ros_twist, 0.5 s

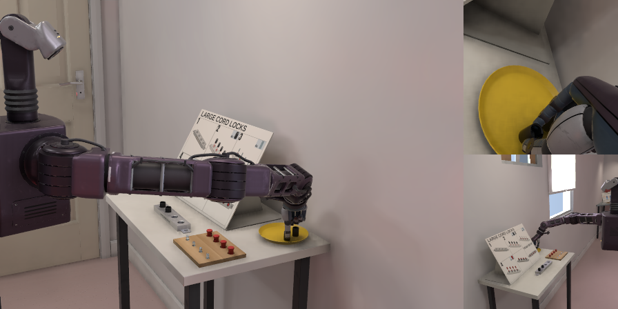R 651 -199 26, 0 0 -100, 71 70 0, 6, tips 13 25 105, 13 52 106, 5 36 62, -8 34 55, -18 33 50. Base. Camera -300 -1129 583, 61 75 -25, 78 -63 2

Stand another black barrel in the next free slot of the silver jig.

twist: {linear: {x: -0.027, y: 0.020, z: 0.066}, angular: {x: 0.00, y: 0.00, z: -0.17}}
gripper: {position: 0.000}
thumb: {thumb_x: 0.000, thumb_y: 0.000, thumb_z: 0.000}
index: {index_x: 0.000, index_y: 0.000, index_z: 0.000}
middle: {middle_x: 0.000, middle_y: 0.000, middle_z: -0.006}
ring: {ring_x: -0.002, ring_y: 0.002, ring_z: -0.004}
little: {little_x: -0.001, little_y: 0.000, little_z: -0.003}
cmd_vel: {linear: {x: 0.000, y: 0.000}, angular: {z: 0.000}}
